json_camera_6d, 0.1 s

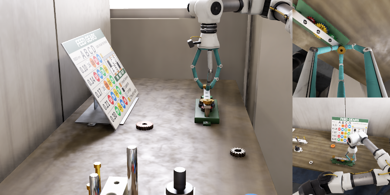R 231 -42 1409, 1 96 28, 0 -28 96, 23, tips 0 -18 199, 16 9 200, -16 9 199. Base. Camera 1324, -1 -96 -28
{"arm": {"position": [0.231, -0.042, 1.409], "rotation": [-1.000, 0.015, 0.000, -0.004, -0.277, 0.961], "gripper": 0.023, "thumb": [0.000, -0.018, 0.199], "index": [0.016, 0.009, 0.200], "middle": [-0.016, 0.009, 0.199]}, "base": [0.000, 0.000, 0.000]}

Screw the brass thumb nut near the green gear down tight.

{"arm": {"position": [0.231, -0.042, 1.410], "rotation": [-0.821, -0.146, 0.551, 0.570, -0.234, 0.787], "gripper": 0.009, "thumb": [0.000, -0.005, 0.195], "index": [0.002, 0.002, 0.194], "middle": [-0.003, 0.002, 0.194]}, "base": [0.000, 0.000, 0.000]}
